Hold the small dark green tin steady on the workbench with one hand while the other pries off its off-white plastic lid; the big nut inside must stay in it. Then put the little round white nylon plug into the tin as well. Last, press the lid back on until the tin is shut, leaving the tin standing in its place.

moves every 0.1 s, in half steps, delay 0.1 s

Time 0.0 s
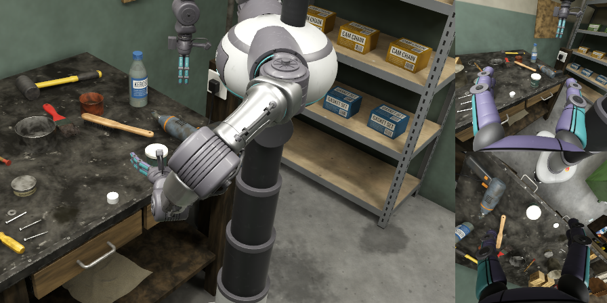C535 R483664563500600500506500400083t500450596i508549597m492549597e492566562 L474670473475507597597498525083t500550596i508451597m492451597e499620404

hold
R500502500 L500502500
R500510500e500510500 L500510500e500510500
R500520500e502520501 L502520501e500522500
R502530501e504530501 L502530501e501532498
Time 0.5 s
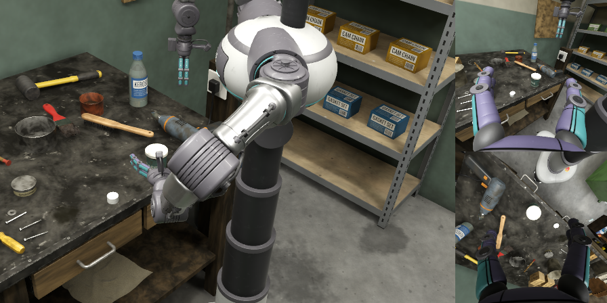C535 R483666563500600500506500400083t500450596i508549597m492549597e491567561 L474671473475507597597498525083t500550596i508451597m492451597e499621404

R502538501e500538500 L500538500e500540500
R500546500e492546498 L500546500e497546501
R500552500e487550496 L500552500e496548505
R500548500e492546498 L500548500e497546501
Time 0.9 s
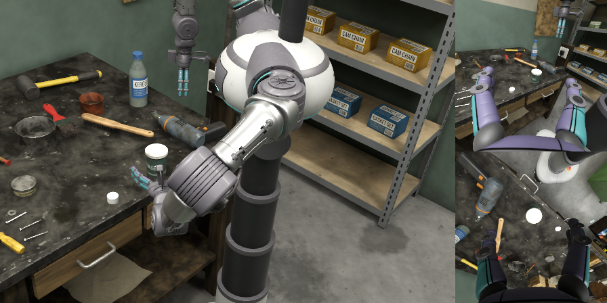C535 R483675563500600500506500400083t500450596i508549597m492549597e491576561 L474680473475507597597498525083t500550596i508451597m492451597e499629405

R500540500e500542500 L500540500e500542500
R500538500e502540501 L500538500e500540500
R500540500e500542500 L500540500e500540500
R500540500e502540501 L500540500e500540500
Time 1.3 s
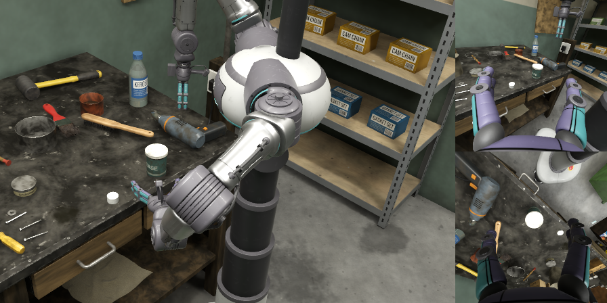C535 R483685563500600500506500400083t500450596i508549597m492549597e490585561 L474690473475507597597498525083t500550596i508451597m492451597e499639405

R500540500e502542501 L500540500e500542500
R502542501e500542500 L502542501e500542500
R502540501e500542500 L502540501e501542498
R500540500e500542500 L500540500e500542500
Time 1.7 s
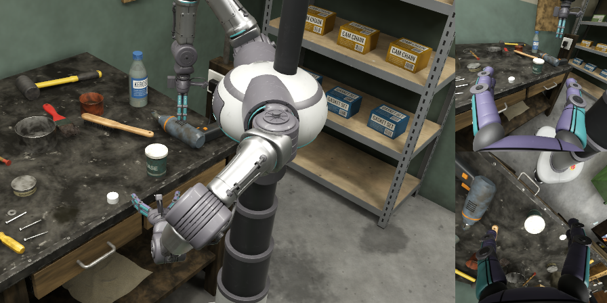C535 R483694563500600500506500400083t500450596i508549597m492549597e490595561 L474699473475507597597498525083t500550596i508451597m492451597e499648405

R500542500e498542499 L500542500e500542500
R500540500e502540501 L500540500e500540500
R500538500e504540501 L500538500e501540498
R500542500e500542500 L500542500e500542500
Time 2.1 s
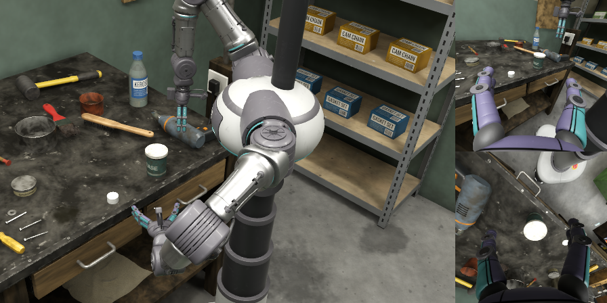C535 R483703563500600500506500400083t500450596i508549597m492549597e490603561 L474708473475507597597498525083t500550596i508451597m492451597e499657405

R500544500e498544499 L500544500e500544500
R500542500e500542500 L500542500e500542500
R502540501e502540501 L502540501e500540500
R502538501e502540501 L502538501e500540500
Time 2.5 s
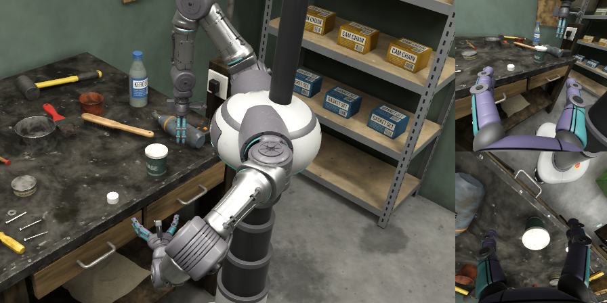C535 R483712563500600500506500400083t500450596i508549597m492549597e490613561 L474717473475507597597498525083t500550596i508451597m492451597e499666405

R500538500e502538501 L500538500e501538498
R500532500e510534503 L500532500e503534497
R500522500e513524504 L500522500e504526495
R500512500e508514502 L501512498e503514497
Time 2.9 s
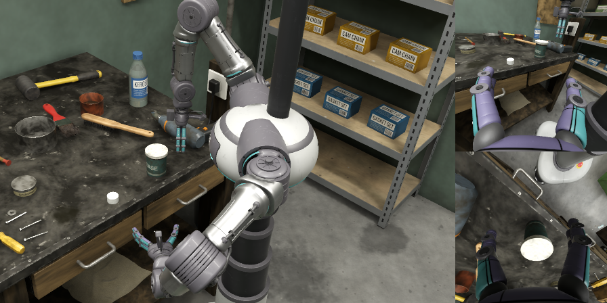C535 R483719563500600500506500400083t500450596i508549597m492549597e491621561 L474725473475507597597498525083t500550596i508451597m492451597e499675405

hold
hold
hold
hold
R498500499499506497500 L501500511
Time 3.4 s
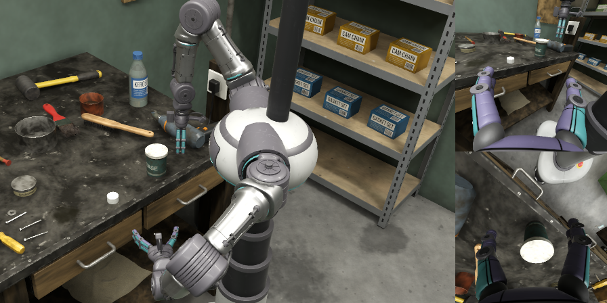C535 R483720563500600500506500400083t500450596i508549597m492549597e492623562 L474726473475507597597498525083t500550596i508451597m492451597e499676404

R496498501497512497500 L500502521
R491496501496520494500 L498502531498498499500
R487496502494526492500 L499502542
R483494501494530492500 L499504554496496499500
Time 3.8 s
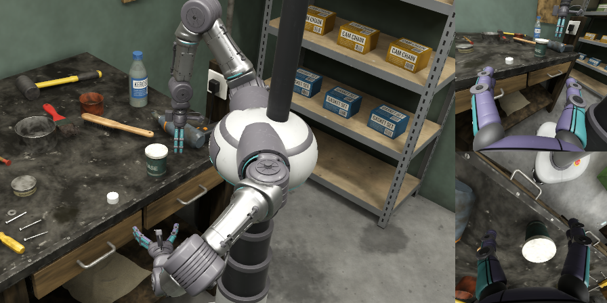C535 R482720563503600498497498400083t500450596i508549597m492549597e493623565 L474726477474508596597498526083t500550596i508451597m492451597e498678405

R482494503494532492500 L499506563
R482494503492534491500 L498506566496496501500
R482494503492534491500 L497504568496496501500
R482494503493532489500 L499504569496496499500
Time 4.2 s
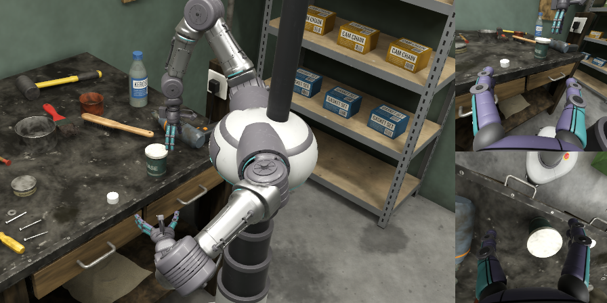C535 R478719563508599492473494404083t500450596i508549597m492549597e495624570 L473727490472510595596499528083t500550596i508451597m492451597e494684410

R482494503493532489500 L499504569496496499500
R483496501495534490500 L499506569
R485496501494534492500 L499506569496496501500
R484494503492534491500 L497506568496496501500e472522556
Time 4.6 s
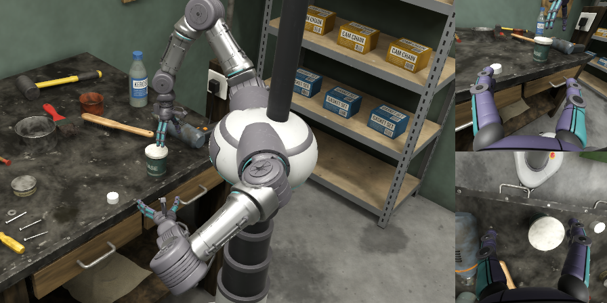C535 R474718564513598484450493414083t500450596i508549597m492549597e494626573 L473728505470513594595499531083t500550596i508451597m492451597e490692418

R482494503492534491500 L497506568496496499500
R482494503492534491500 L497506568496496499500
R482494503493532489500 L497508568496496499500
R484494503493532489500 L499510569496496501500
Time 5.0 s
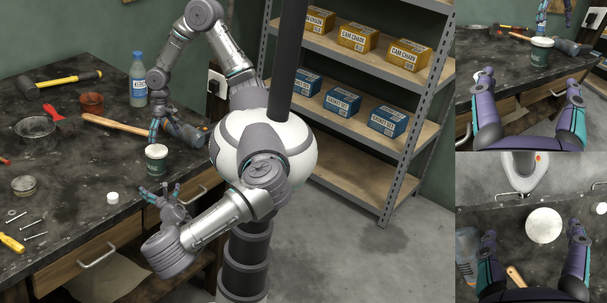C535 R470716564514596475429492430083t500450596i508549597m492549597e494628576 L472730520467516593594499533083t500550596i508451597m492451597e484696431

R485494501494534492500 L500514567496496501500
R485494501494534492500 L498518565496496499500e489504574
R482494503493532489500 L498522558496496499500
R484496503493530489500 L497524549496496499500
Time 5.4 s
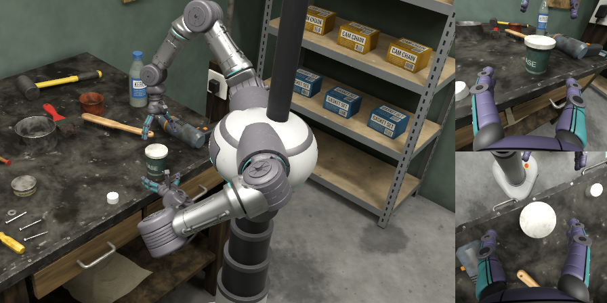C535 R467715564514593467413495450083t500450596i508549597m492549597e494630577 L472733535465519592593500536083t500550596i508451597m492451597e480698447

R487496502494528492500 L499522537
R491496501496522494500 L500518525498498499500
R494498500497514497500 L501514515
hold
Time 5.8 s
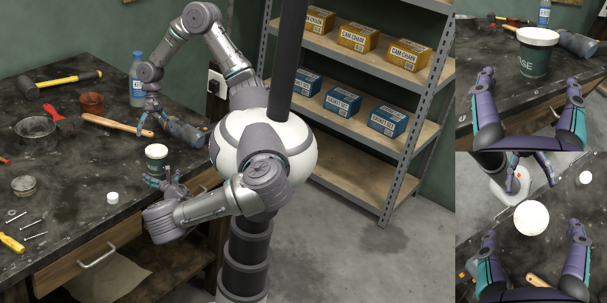C535 R464714565513591460405500469083t500450596i508549597m492549597e493631578 L471737543463521591593500538083t500550596i508451597m492451597e481700457

R500498500500502500500
L500500500
hold
R501500498502500501500t500502500i500499500m500499500 Lt500498500i500502500m500502500
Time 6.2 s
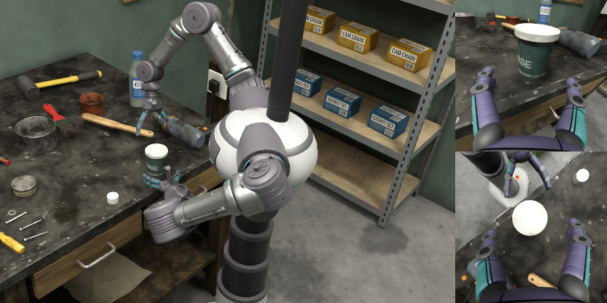C535 R463714565512591459404500472083t500450596i508549597m492549597e493632579 L471738544463521590592500538083t500550596i508451597m492451597e482701458

R501504496506500502500t500504501i500497501m500497501 L498500508t500495500i500505500m500505500
R501506496510500503500t500519505i500485504m500485504 L495502515t500495500i500505500m500505500
R504512493517500505500t500501500i500498500m500498500 L492504525t500490503i500508502m500508502
R506516489525500506500t500512502i500491502m500491502 L490506532t500500499i500501500m500501500
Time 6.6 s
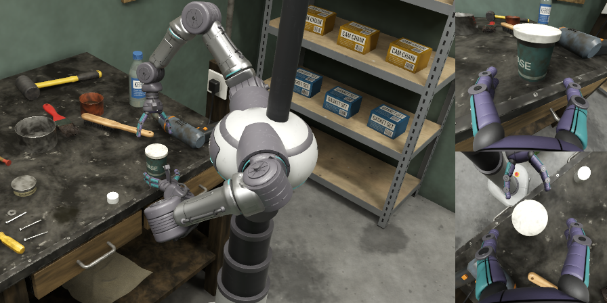C535 R464715564511592463404500472078t500456598i508545598m492545598e492631577 L470739546463521590593500538079t500546596i508455597m492455597e482701460

R506518487531500508500t500492497i500506498m500506498 L488506538t500495501i500505501m500505501
R508520488532500510500t500504500i500497500m500497500 L487506540t500482501i500515501m500515501
R508520488530500510500t500492497i500506498m500506498 L488506538t500499500i500501500m500501500
R506516489527500507500i500504498m500504498 L489506534t500507498i500494498m500494498
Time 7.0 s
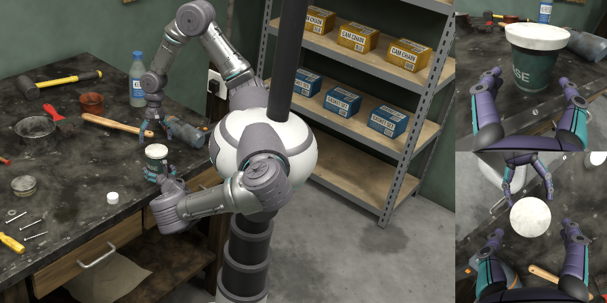C535 R465719562505599483404500472072t500459598i508542599m492542599e489627567 L468740554463521590592500538064t500538598i508462598m492462598e484702467

R505512491522500505500 L492504525i500490498m500490498
R504508495513500504500 L495502517
R501504496
hold
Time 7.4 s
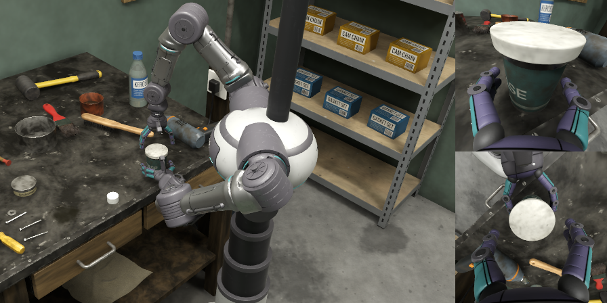C535 R466722561500600499404500472081t500454596i508546597m492546597e485627556 L466741560463521590592500538075t500544596i508457597m492457597e487703474

R500500500
hold
R500502500 Lt500497500i500502500m500502500
R501514498 Lt500494500i500505500m500505500
R501526498 Li500505500m500505500
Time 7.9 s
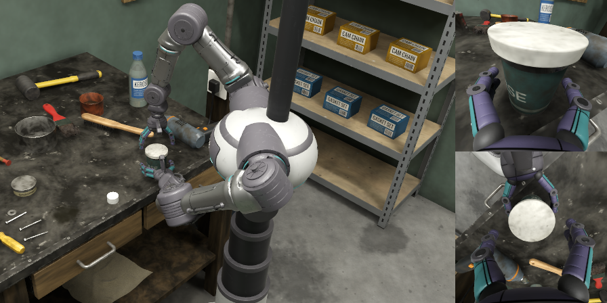C535 R466722561500600500404500472082t500453596i508546597m492546597e485627556 L466741560463521590592500538076t500544596i508457597m492457597e487703474

R500526500 Li500505500m500505500
R500520500 Lt500498500i500505500m500505500
R500510500 Lt500498500i500505500m500505500
Lt500498500i500505500m500505500
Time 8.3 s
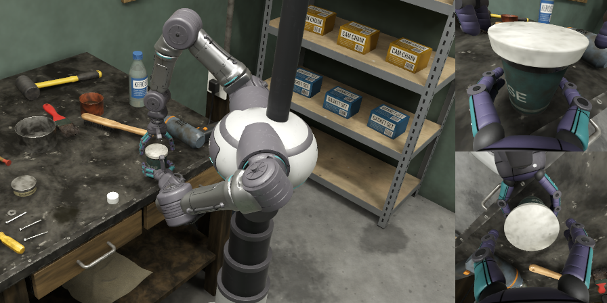C535 R466727560500600500404500472082t500453596i508546597m492546597e481631557 L466741560463521590592500538064t500539596i508463597m492463597e487703474

Lt500497500i500505500m500505500
Lt500497500i500505500m500505500
Lt500497500i500505500m500505500
Lt500496500i500499500m500505500
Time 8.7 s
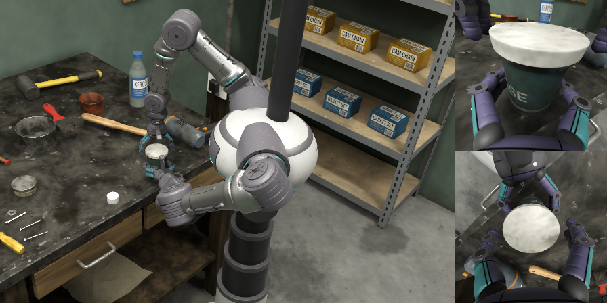C535 R466728560500600500404500472082t500453596i508546597m492546597e481631557 L466741560463521590592500538056t500536596i508468597m492469597e487703474

Lt500494500i500505500m500505500
Lt500477497i500518498m500516498
Lt500464490i500529493m500528493
Lt500461486i500532491m500532491
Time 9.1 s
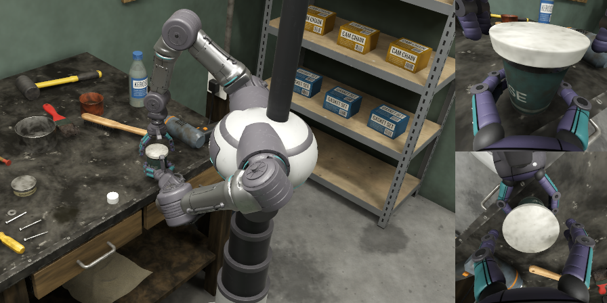C535 R466728560500600500404500472082t500453596i508546597m492546597e481631557 L466741560463521590592500538052t500533596i508470597m492470597e487703474

Lt500461485i500533490m500533489
Li500534489m500534489
Rt500503500i500498500m500498500
Rt500506500i500494500m500494500
Rt500509500i500491500m500491500
